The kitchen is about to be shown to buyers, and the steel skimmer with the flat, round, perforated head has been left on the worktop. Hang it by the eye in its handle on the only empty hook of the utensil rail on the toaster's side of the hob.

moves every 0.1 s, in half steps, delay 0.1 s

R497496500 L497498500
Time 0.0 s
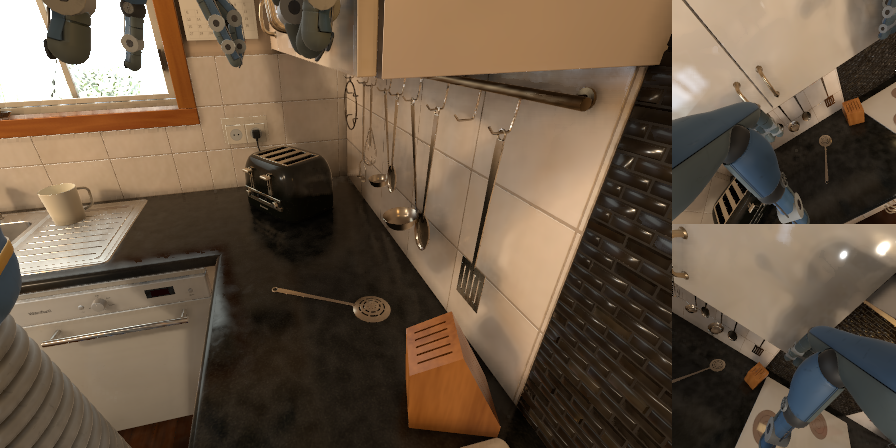C529 R469498327500600500597500522153t526483696i537667699m507668700r478668694e380412224 L425506426500600500403500478154t527517696i537333698m507332700r478331694e317412497

Li499500500m500503500
Li497500500m500531498r500517502
R496498499 Li493500499m501569477r500566490
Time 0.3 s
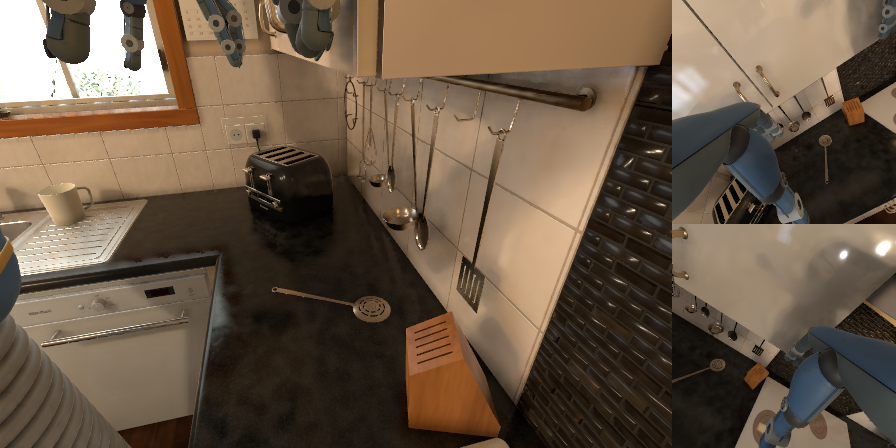C529 R469497327500600500597500522153t526483696i537667699m507668700r478668694e380412225 L425506426500600500403500478154t527517696i537333698m507333700r478331694e317412497

Li492500499m503584440r502592454
L496496499i493500499m503559434r504576417
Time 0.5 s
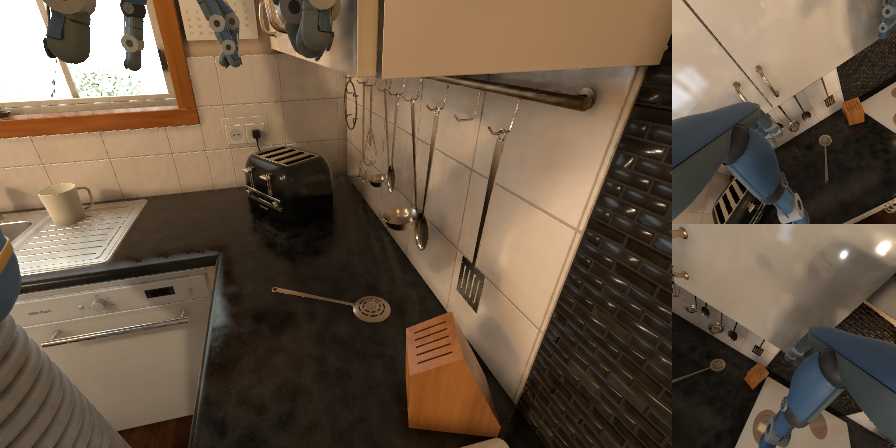C529 R469498327500600500597500522153t526483696i537667699m507668700r478668694e380412225 L425506426500600500403500478139t527517696i533334698m507371694r478361695e317412497

Lm502524455r504533429
Li499500500
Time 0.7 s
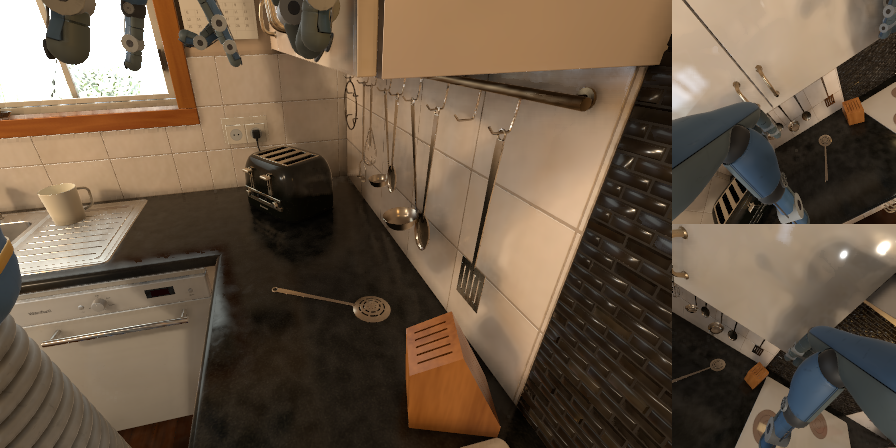C529 R469498327500600500598500522153t526483696i537667699m507668700r478668694e380412224 L425506426500600500403500477112t527517696i528333698m510425643r480430644e317412497

Lm500501490r500500490
Lm501500493
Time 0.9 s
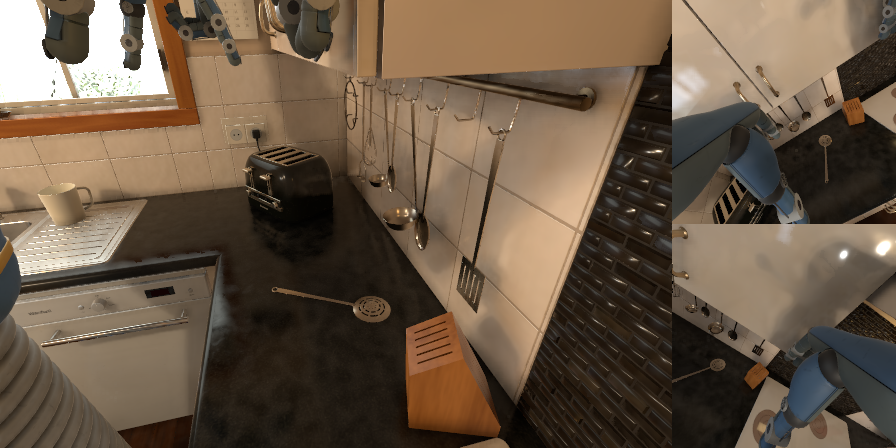C529 R469498327500600500598500522153t526483696i537667699m507668700r478668694e380412224 L425505426500600500403500478110t527518696i527333697m510430627r482435609e317412497

Lr500500499
hold
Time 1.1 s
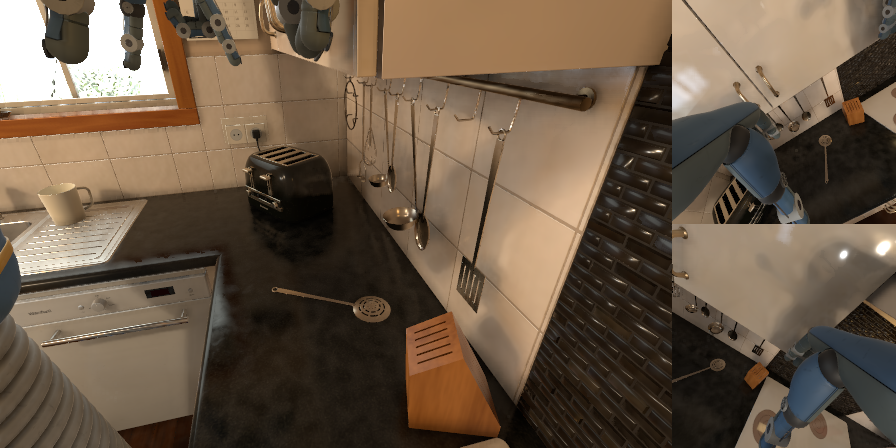C529 R469498327500600500598500522153t526483696i537667699m507668700r478668694e380412224 L425506426500600500403500478110t527518696i527333697m510430621r482436607e317412497

hold
R497500500 L496500501
R497510500e511516508 L496510501e510518498
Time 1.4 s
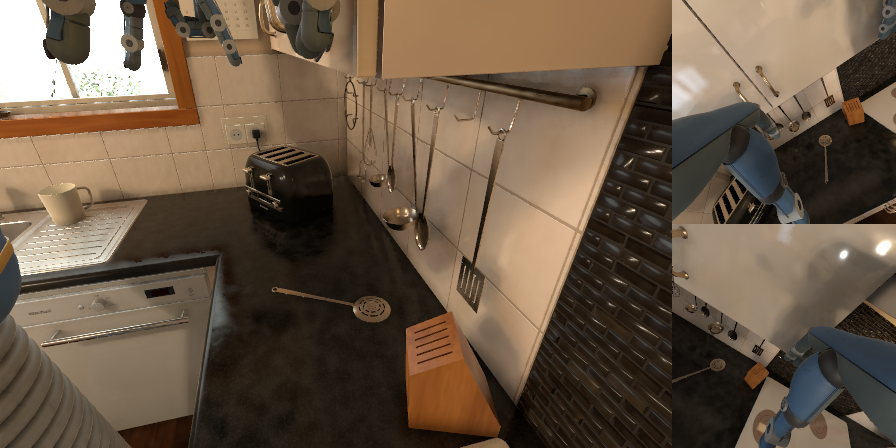C529 R469498327500600500598500522153t526483696i537667699m507668700r478668694e380412224 L425506426500600500403500478110t527518696i527333697m511430620r482436607e317412497

R497526500e511532508 L496526501e510532498
R497544500e511548508 L497544500e513548498
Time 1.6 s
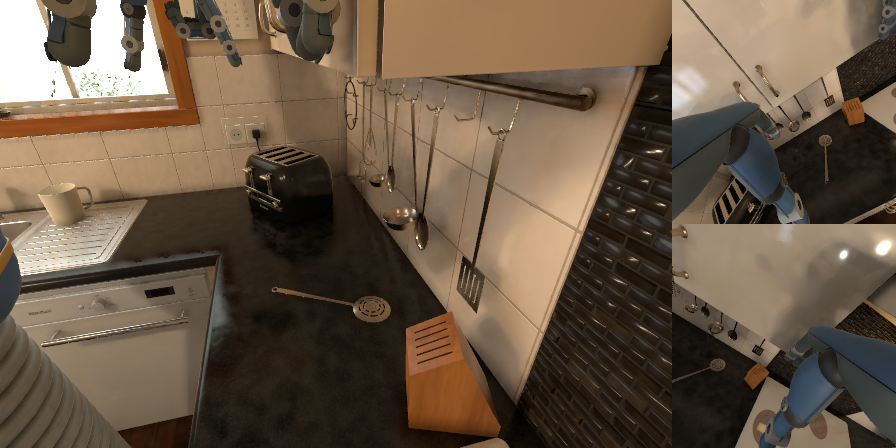C529 R469499327500600500598500522153t526483696i537667699m507668700r478668694e380412225 L425507426500600500403500478110t527518696i527333697m511430620r482436607e317412497

R497556500e511554508 L497556500e516554498
R497558500e511554508 L499558499e516556498
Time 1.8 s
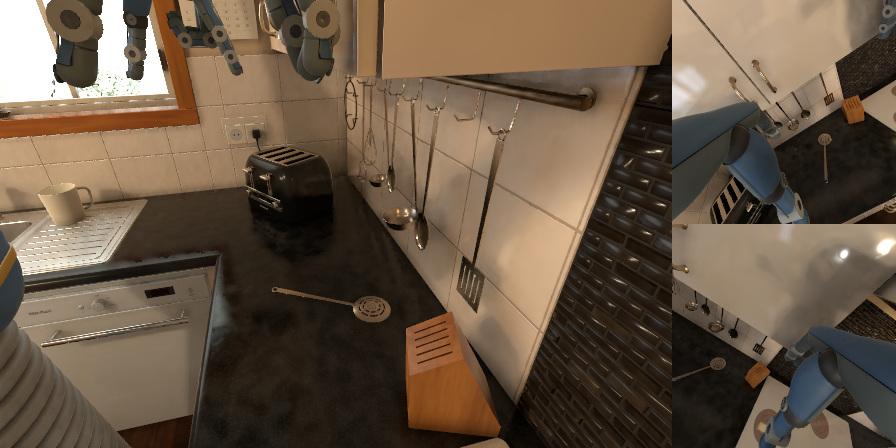C529 R469503327500600500598500522153t526483696i537667699m507668700r478668694e380416225 L425511427500600500403500478110t527518696i527333697m511430620r482436607e317416497

R494556500e511554508 L497556500e513554498
R494546500e509552508 L496548499e510552498
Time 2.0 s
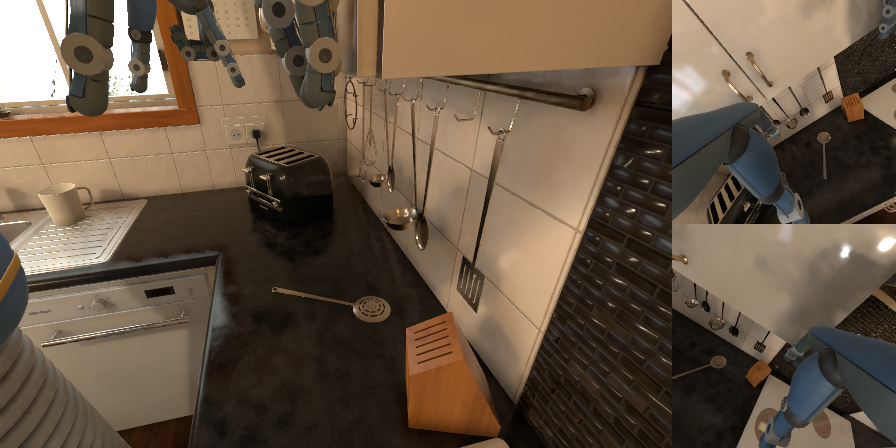C529 R469509327500600500598500522153t526483696i537667699m507668700r478668694e381420225 L425517427500600500403500478110t527518696i527333697m511430620r482436607e317420497

R494544500e509552508 L494544500e510552498
R497544500e509552508 L496544499e510552498
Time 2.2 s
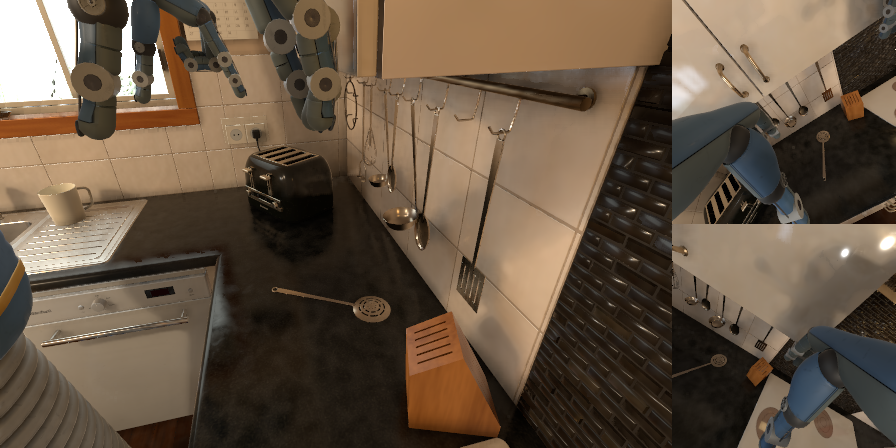C529 R469513327500600500598500522153t526483696i537667699m507668700r478668694e381425225 L425521427500600500403500478110t527518696i527333697m511430620r482436607e317425497

R497546500e511554508 L497546500e511554497
R497550500e511556508 L497550500e511554497
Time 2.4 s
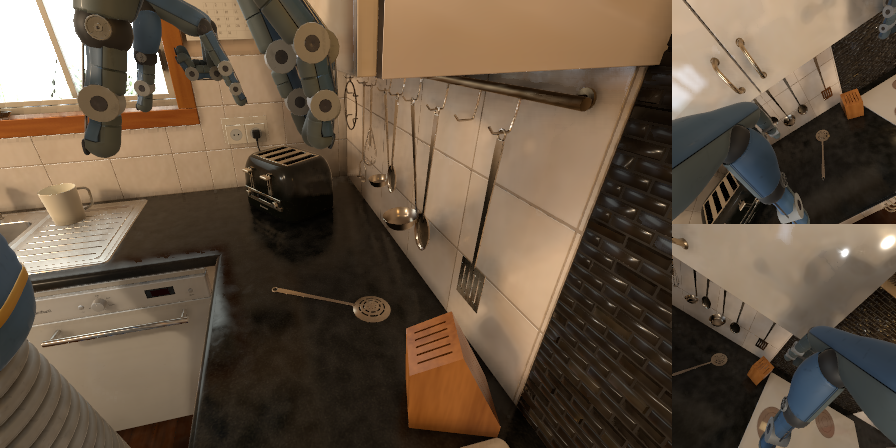C529 R469519327500600500598500522153t526483696i537667699m507668700r478668694e380431225 L425526426500600500403500478110t527518696i527333697m511430620r482436607e317431497

R497550500e511556508 L497550500e510556498
R497550500e510556507 L497550500e510556498
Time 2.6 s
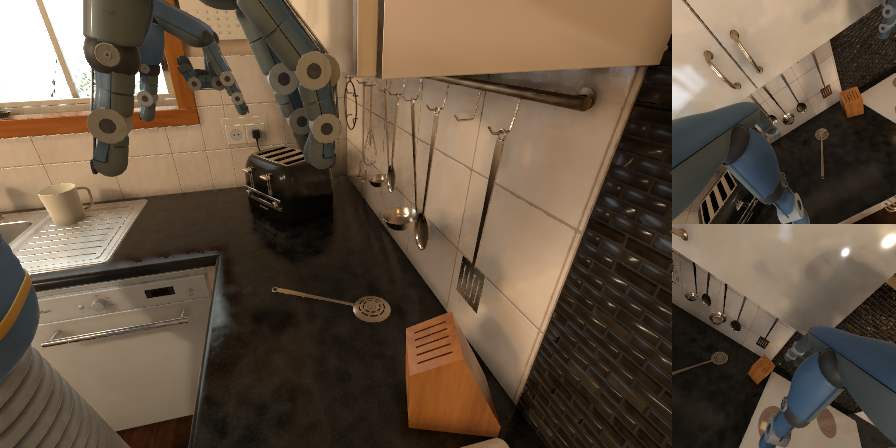C529 R469522327500600500598500522153t526483696i537667699m507668700r478668694e380434225 L425530427500600500403500478110t527518696i527333697m511430620r482436607e317434497

R497548500e509556508 L497548500e510556498
R497542500e509554508 L497544500e508556497
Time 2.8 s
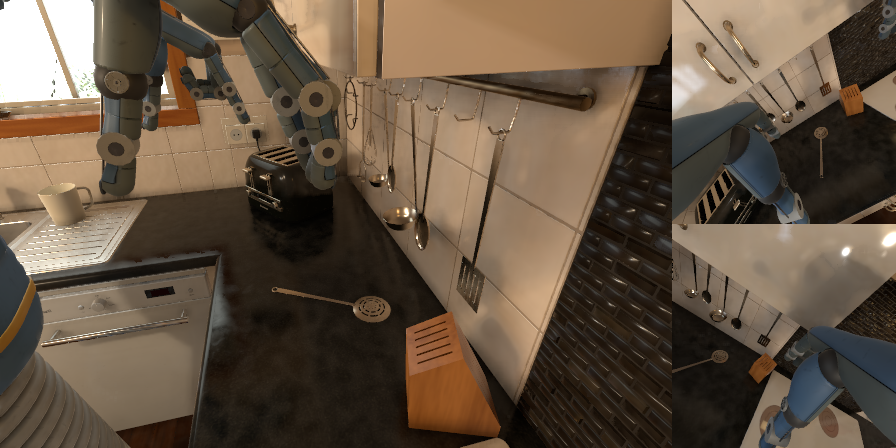C529 R469527327500600500598500522153t526483696i537667699m507668700r478668694e381438225 L425535426500600500403500478110t527518696i527333697m511430620r482436607e317438497

R496532499e507550507 L496534499e507550499
R497518500e507534507 Le507532499
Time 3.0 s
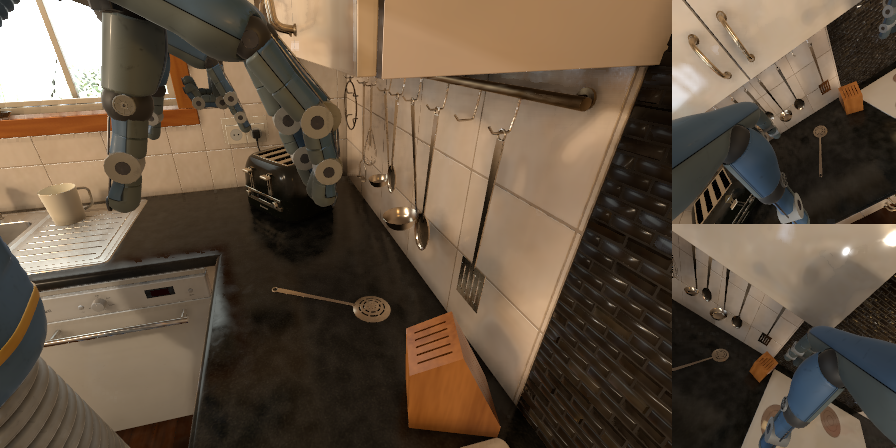C529 R469531327500600500598500522153t526483696i537667699m507668700r478668694e380443225 L425539427500600500403500478110t527518696i527333697m511430620r482436607e317443497

L497504500
R497498500
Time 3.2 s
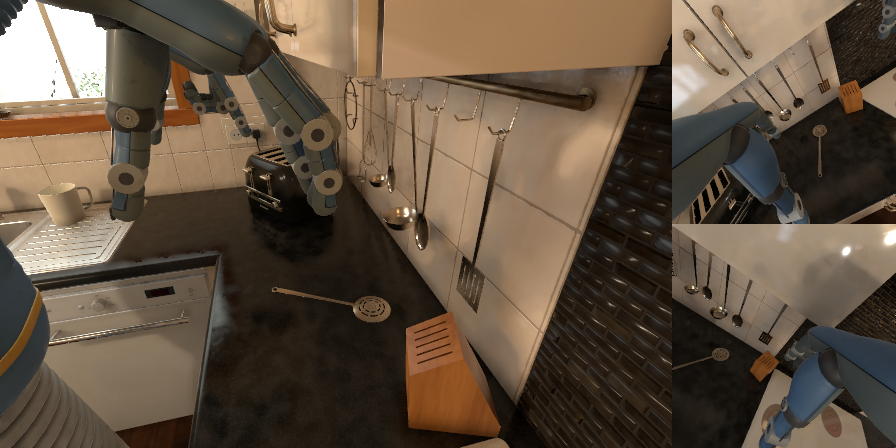C529 R469533327500600500598500522153t526483696i537667699m507668700r478668694e380447225 L425541426500600500403500478110t527518696i527333697m511430620r482436607e317447497

hold
hold
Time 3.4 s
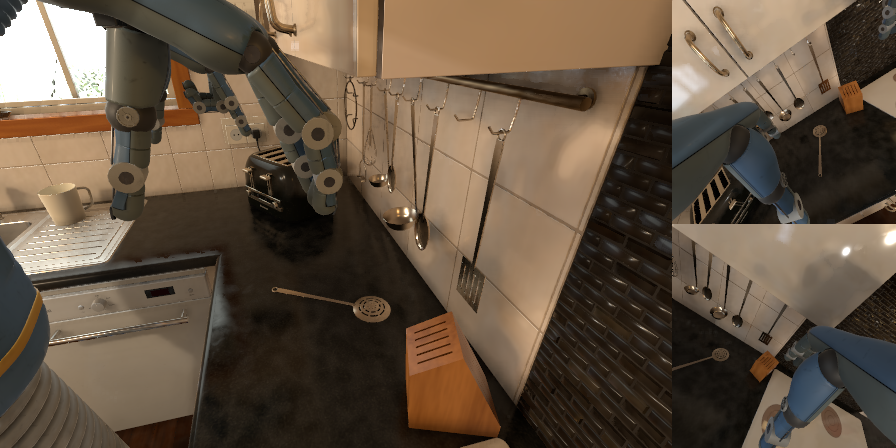C529 R469532327500600500597500522153t526483696i537667699m507668700r478668694e380447225 L425540426500600500403500478110t527518696i527333697m511430620r482436607e317447497

hold
hold
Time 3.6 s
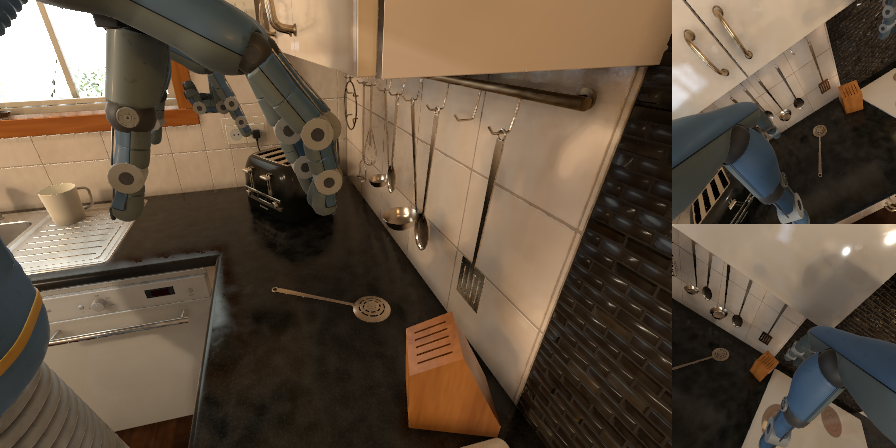C529 R469533327500600500598500522153t526483696i537667699m507668700r478668694e380447225 L425541427500600500403500478110t527518696i527333697m511430620r482436607e317447497

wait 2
L499512499501500496500t500495501i500513502
L503532500503500491500t500488502i500519502
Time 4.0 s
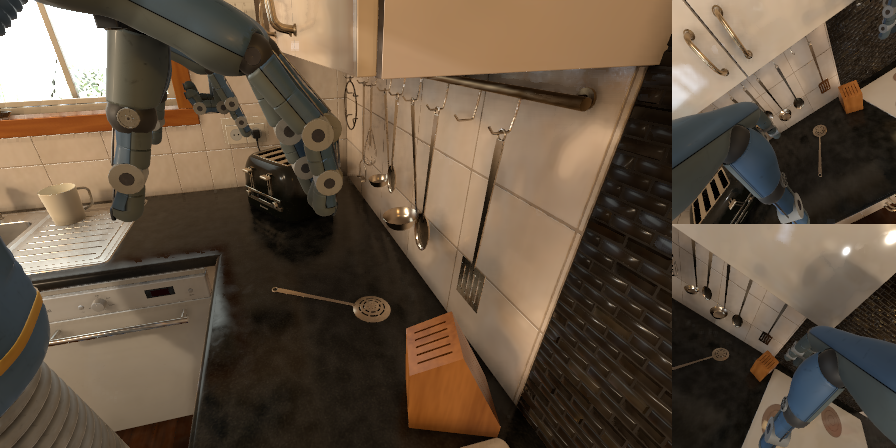C529 R469533327500600500598500522153t526483696i537667699m507668700r478668694e380447225 L425541426500600500403500478110t527518696i527333697m511430620r482436607e317447497

L511568500504500484500t500488501i500516501
L520598500505500477500t500487500i500513500
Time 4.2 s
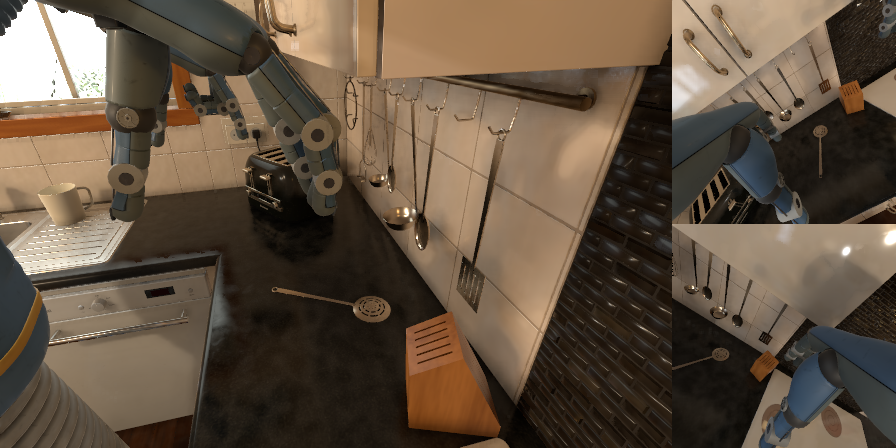C529 R469533327500600500598500522153t526483696i537667699m507668700r478668694e380447225 L426543427502600501403502477098t527512697i527347700m511430620r482436607e317447497

L528618500505500472500t500492500i500513500e578542501
L535628498507502470500t500492500i500513500e598562506
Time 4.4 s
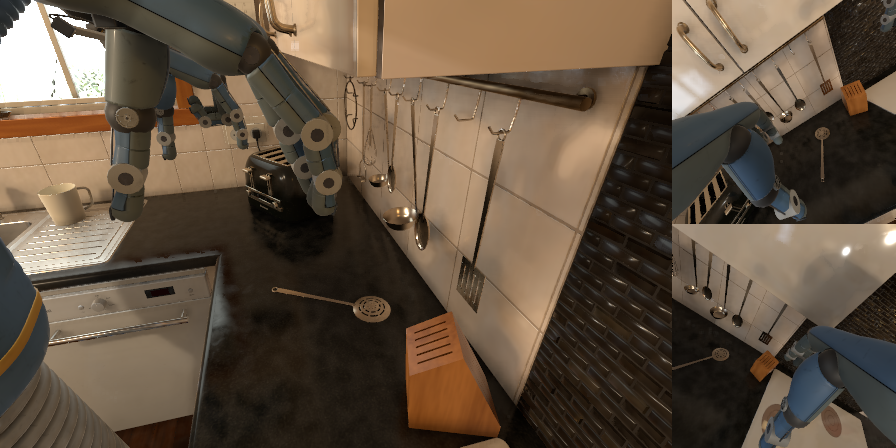C529 R469533327500600500598500522153t526483696i537667699m507668700r478668694e380447225 L428550427507600503403508477085t527503698i527355700m511430620r482436607e321448497

L541628498507504470500t500489500i500512500e609580509
L542628497508510474500t500489500i500512500e608592510
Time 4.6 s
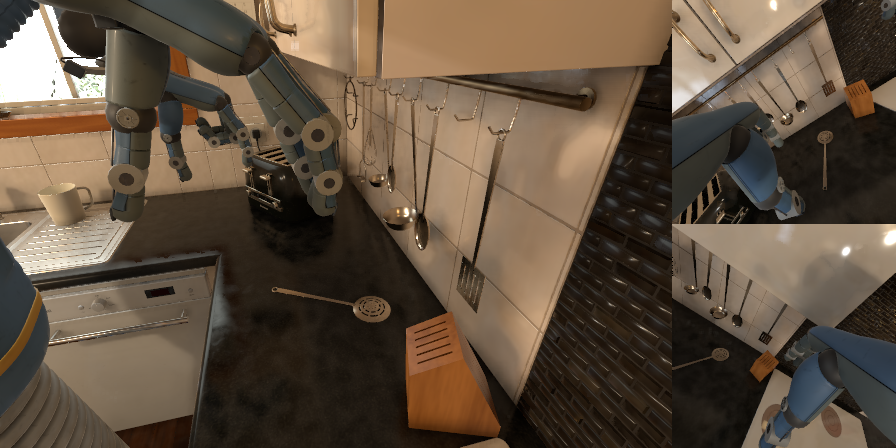C529 R469533327500600500598500522153t526483696i537667699m507668700r478668694e380447225 L432561427516599505404517478075t527498698i527364700m511430620r482436607e328452497

L542618497508522480500t500489500i500512493
L540608497511534486500t500489500i502512487
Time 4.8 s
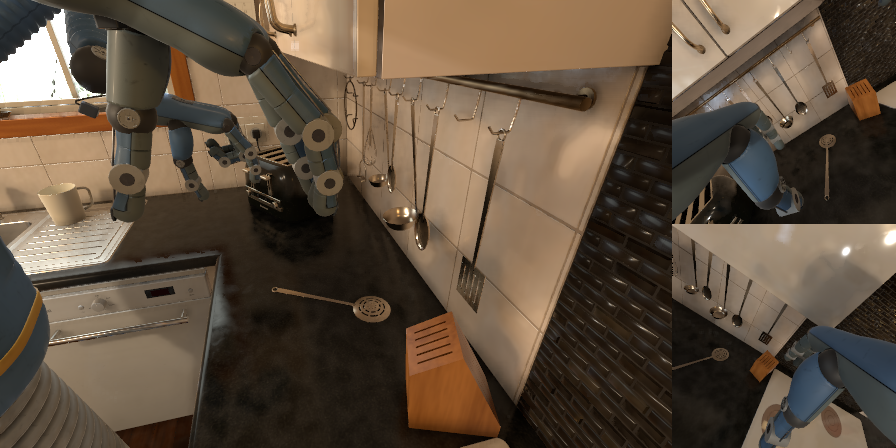C529 R469533327500600500598500522153t526483696i537667699m507668700r478668694e380447225 L436572427524597507405525480063t527490698i527372700m511430620r482436607e337459497

L535588501514542491500t500489500i504512481
L528576503514546494500t500490499i503510486
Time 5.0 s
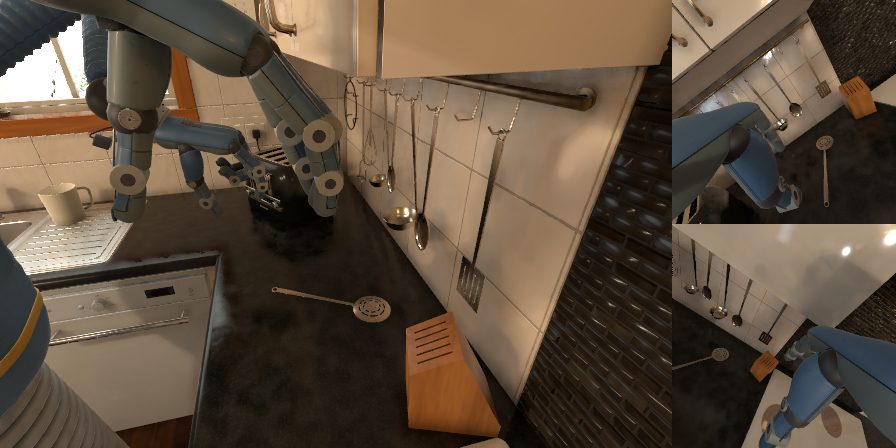C529 R469533327500600500598500522153t526483696i537667699m507668700r478668694e380447225 L441582427529595508405530490052t527484698i528382692m511430620r482436607e343467499

L525562503514546497500t501490493i502509493
L523556503514546500500t501489487i500502499e507544521
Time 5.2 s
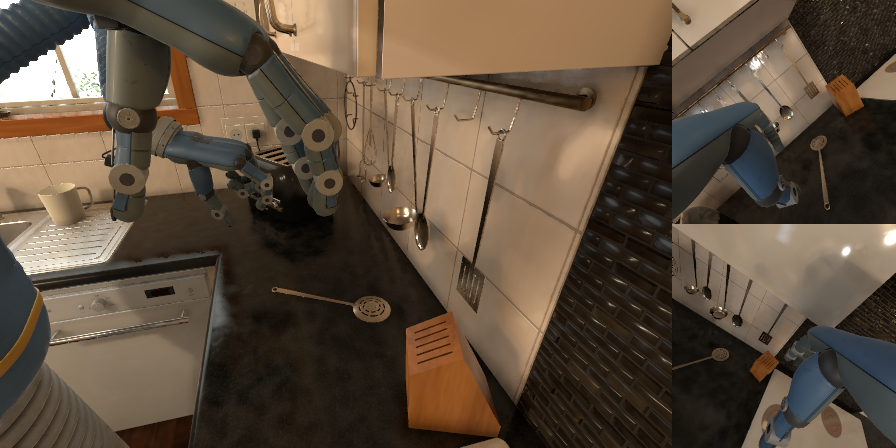C529 R469533327500600500598500522153t526483696i537667699m507668700r478668694e380447224 L444591427532594508405531508039t527475697i531391679m511430620r482436607e345473501

L524550504514546500500t502489481i500504500
L523546503514544503500t501489485
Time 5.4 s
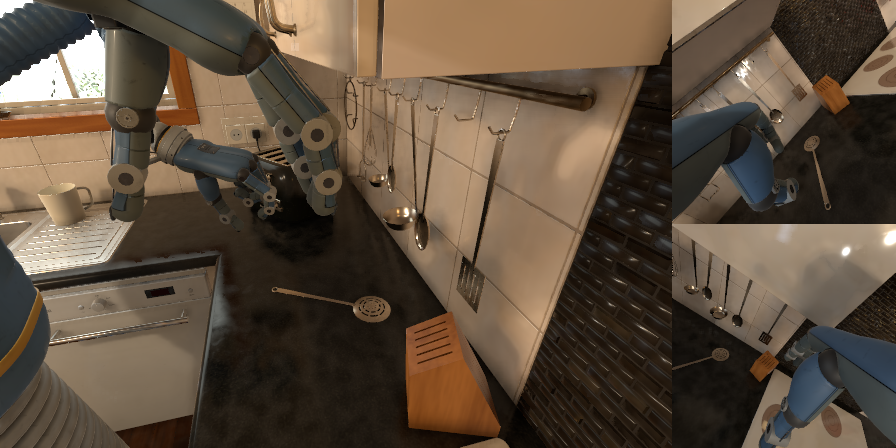C529 R469533327500600500598500522153t526483696i537667699m507668700r478668694e380447224 L446595427532594508407530519031t528469691i531393679m511430620r482436607e345474502

L523546503514544503500t501491492
L521542501513546504500t500497501i500502499
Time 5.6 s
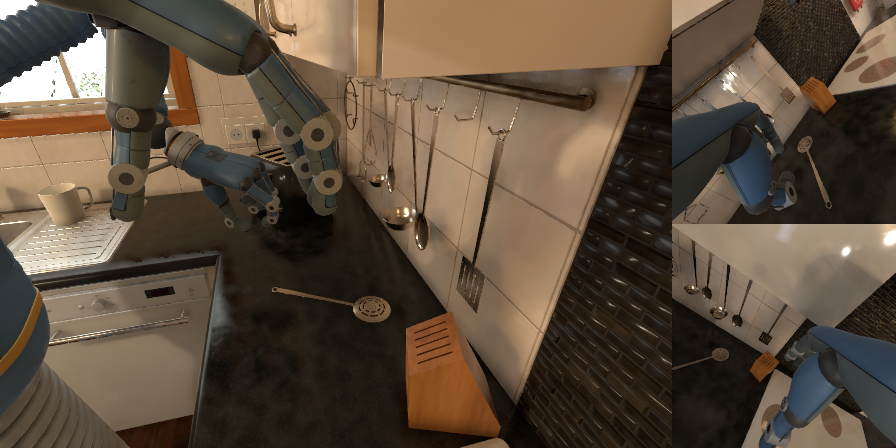C529 R469533327500600500598500522153t526483696i537667699m507668700r478668694e380447225 L448600427533594508410528533023t529461679i531395679m511430620r482436607e346476503

L520540503513546504500t500497502i501508497m500500496r500500497
R496496499 L518538501513546504500t500501498i500499500m499500500r500500499
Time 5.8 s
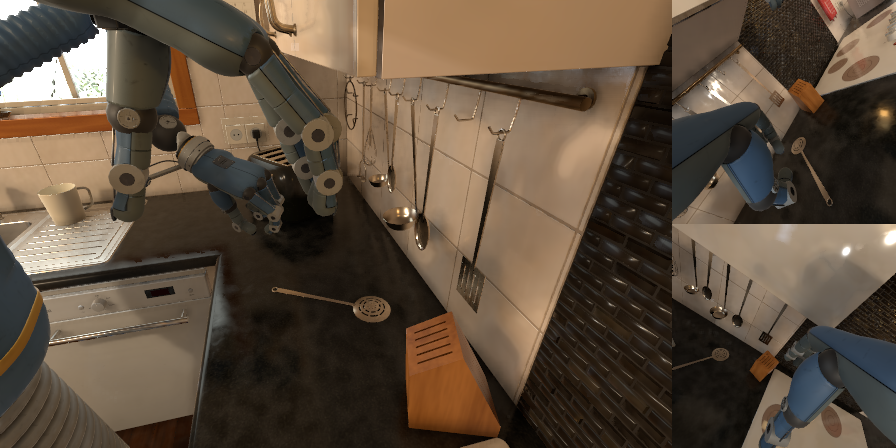C529 R469533327500600500598500522153t526483696i537667699m507668700r478668694e380447225 L451604427532594508415525546019t529458678i531396678m511430620r482436607e347477502

L518538501514544505500t500499497i499497501m500500501r500500501
L518538501513544507500t500497498m500500502
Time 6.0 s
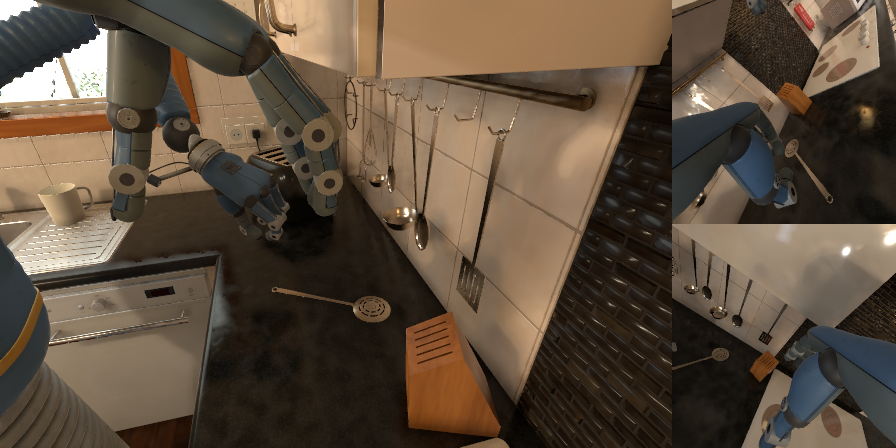C529 R469533327500600500598500522153t526483696i537667699m507668700r478668694e380447225 L452607427532595508422521559016t529457678i532400677m511430618r482435605e349477501

L518536501513544507500i500499500r500500501
L517538503511544508500
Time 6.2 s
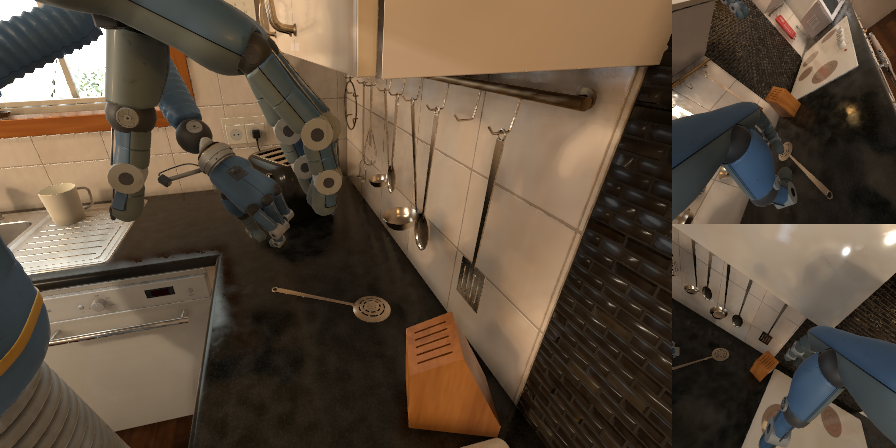C529 R469533327500600500598500522153t526483696i537667699m507668700r478668694e380447224 L454611427531595507430517570018t529456676i531396678m511430620r482435607e352478499

L517536503511544508500
L517536503510544510500
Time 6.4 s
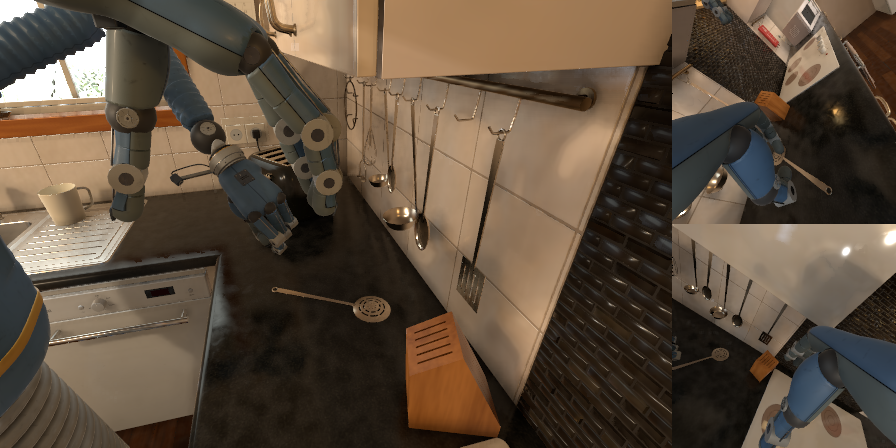C529 R469533327500600500598500522153t526483696i537667699m507668700r478668694e380447224 L456615427529595507441512580015t529454676i531396678m511430620r482435607e355479497

L516538501510544510500
L516540501510544510500e558548464
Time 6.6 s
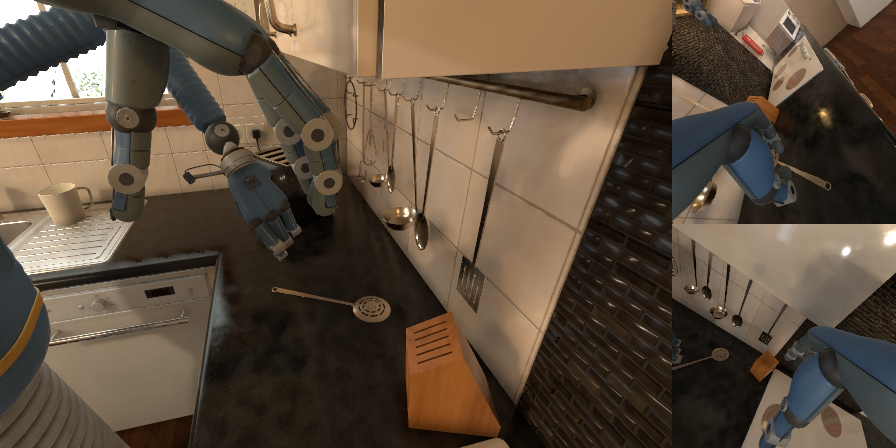C529 R469533327500600500598500522153t526483696i537667699m507668700r478668694e380447224 L457618427527596506452508587015t529454676i531396678m511430620r482435607e359482495

L517540500507542510500
L517540500507542510500
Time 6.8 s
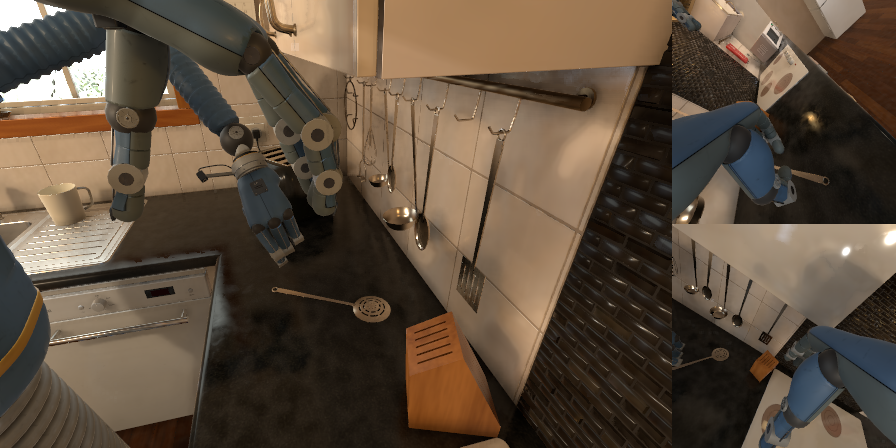C529 R469533327500600500598500522153t526483696i537667699m507668700r478668694e380447224 L459622427524597506465503594015t529454676i531396678m511430620r482435607e363485493

L516544501507542513500
L516546501506544514500
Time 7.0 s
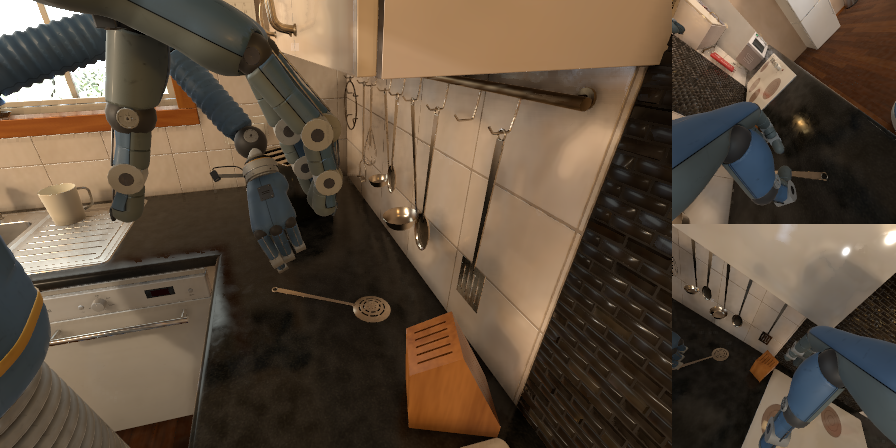C529 R469533327500600500598500522153t526483696i537667699m507668700r478668694e380447224 L460626427521598504478501597015t529454676i531396678m511430620r482435607e367490490

L516552501504542516500
L516558501503540517500
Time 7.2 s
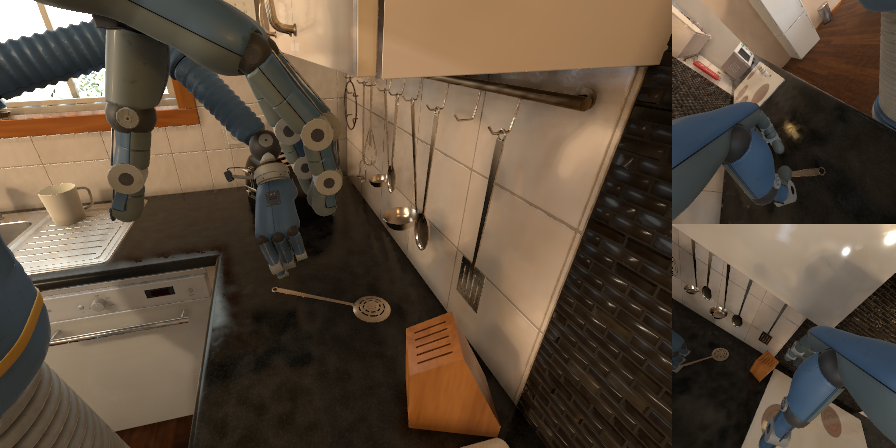C529 R469533327500600500598500522153t526483696i537667699m507668700r478668694e380447224 L462630427518598503492498600015t529454676i531396678m511430620r482435607e373495485

L516562501502536518500
L513564501500530520500
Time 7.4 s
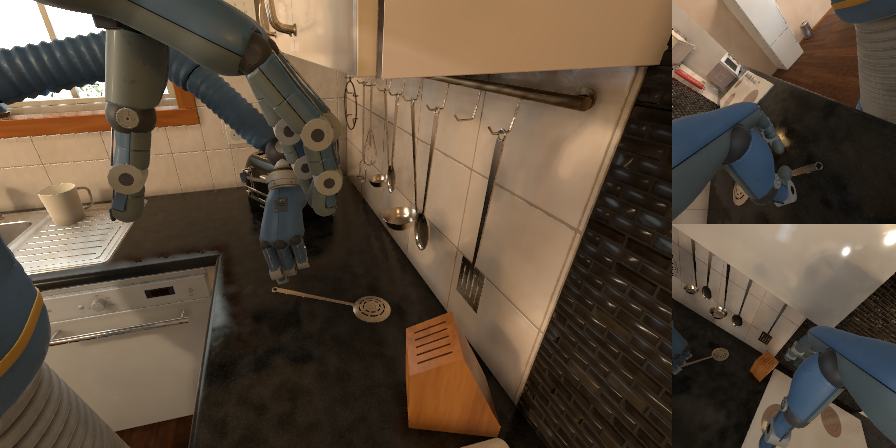C529 R469533327500600500598500522153t526483696i537667699m507668700r478668694e380447224 L463635427513599502505498600015t529454676i531396678m511430620r482435607e378503480

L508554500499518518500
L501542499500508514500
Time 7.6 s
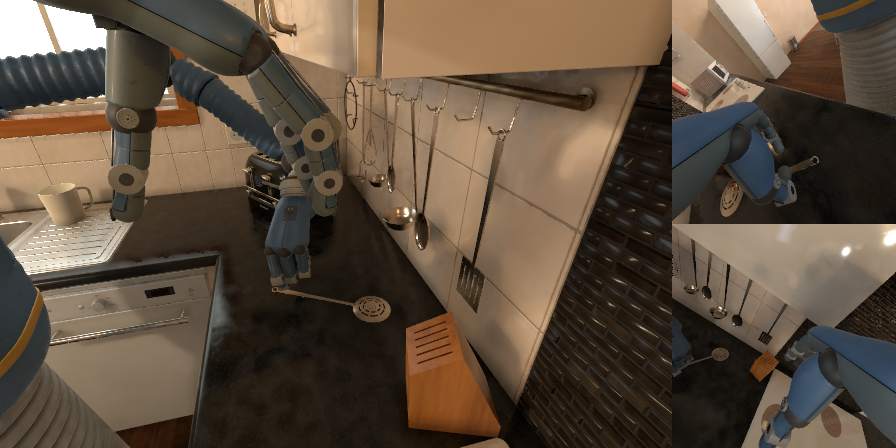C529 R469533327500600500598500522153t526483696i537667699m507668700r478668694e380447224 L464641427506600500516499599015t529454676i531396678m511430620r482435607e384513474

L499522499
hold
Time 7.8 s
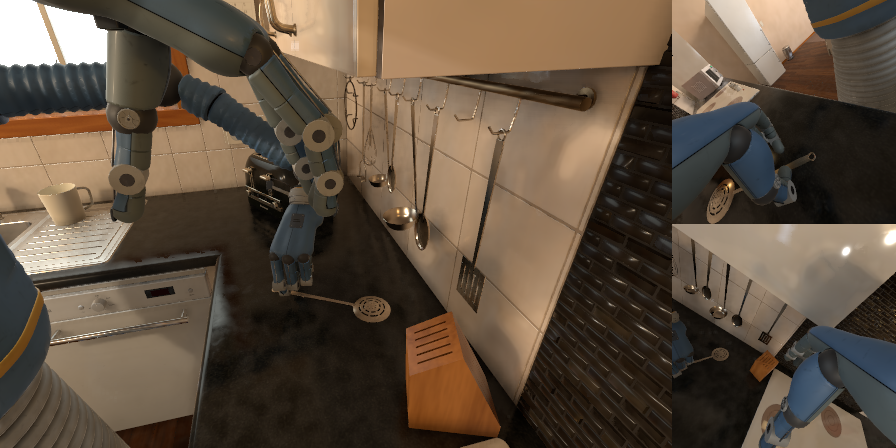C529 R469533327500600500598500522153t526483696i537667699m507668700r478668694e380447224 L465646427500600499520501598015t529454676i531396678m511430620r482435607e387521468

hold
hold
